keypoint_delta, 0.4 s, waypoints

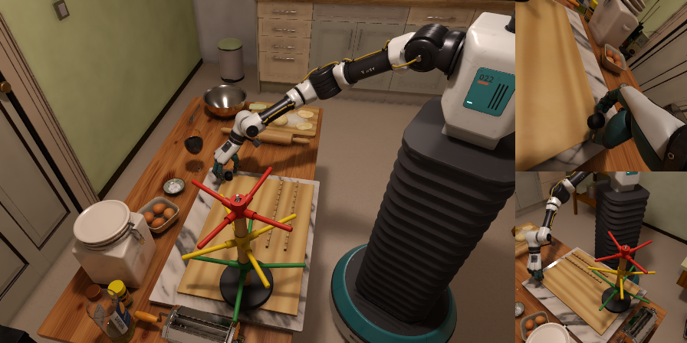R -143 908 957, 0 100 0, -83 0 -56, 44, tips 15 17 124, 23 76 126, 6 77 126, -10 40 66, -21 39 60. Base. Camera 1712, -2 69 73, 100 3 0

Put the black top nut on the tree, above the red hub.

R500507501504501502496501497t500500500i500500500m500500500r500500499l500500500 B500500500
